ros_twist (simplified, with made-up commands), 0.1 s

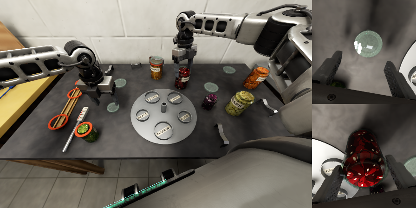R 504 -320 94, -21 -5 -98, 22 -97 0, 73. L 459 72 66, 0 0 -100, -34 -94 0, 73. Base. Head -20 52. Camera 111 -26 423, 58 -21 -78, -34 -94 0

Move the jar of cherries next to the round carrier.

right_twist: {linear: {x: 0.000, y: 0.005, z: -0.003}, angular: {x: 0.00, y: 0.00, z: 0.00}}
right_gripper: {position: 0.088}
left_twist: {linear: {x: 0.036, y: -0.026, z: -0.023}, angular: {x: 0.00, y: 0.00, z: 0.00}}
left_gripper: {position: 0.073}
cmd_vel: {linear: {x: 0.000, y: 0.000}, angular: {z: 0.00}}
head: {pan: 0.00, tilt: 0.00}
